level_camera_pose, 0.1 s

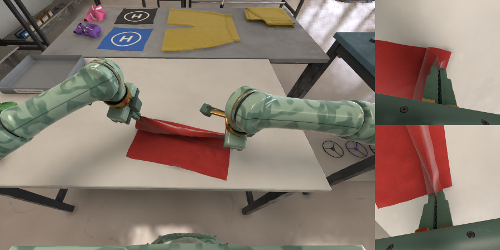R 130 432 270, 5 95 31, 19 -31 93, 2. L -174 429 350, 6 95 29, 18 -30 94, 2. Base. Head 0 54. Camera 516, 0 81 59, 100 0 0
R533608318505595531519469593002 L456607338506595529518470594002 B500500500 E500500

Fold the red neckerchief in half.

R532610314506594533518466592000 L456609334506595531518468593000
